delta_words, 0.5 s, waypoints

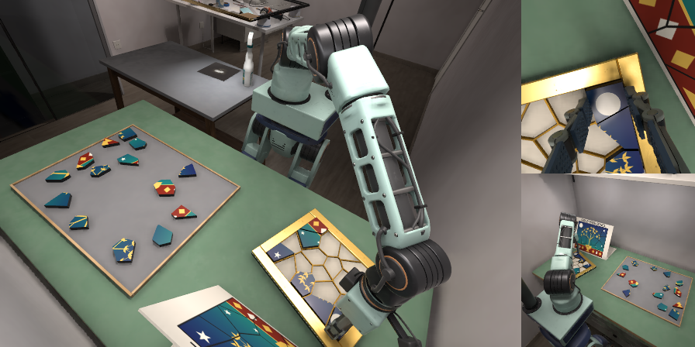R 238 581 141, 0 100 -1, -79 -1 -62, 46. Base. Camera 628, 8 71 70, 99 -11 0

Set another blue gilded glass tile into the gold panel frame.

R down 4 tipaway 0 open 14 B500500500
